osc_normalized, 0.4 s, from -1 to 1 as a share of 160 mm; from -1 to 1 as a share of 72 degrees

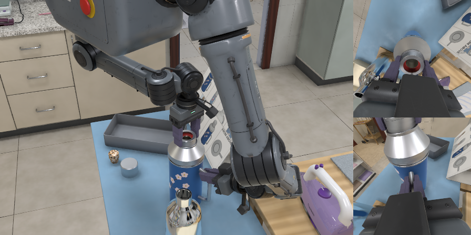R 202 -109 168, -8 90 -42, 100 9 0, 13. L 194 -26 272, 0 0 -100, 100 -1 0, 57. Base. Camera -444 -719 1030, 53 61 -59, 75 -66 -1

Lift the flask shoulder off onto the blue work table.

[0.000, 0.000, 0.000, 0.000, 0.000, 0.000, 1.00, 0.002, -0.004, -0.002, -0.004, 0.001, 0.035, 0.09, 0.000, 0.000, 0.000]
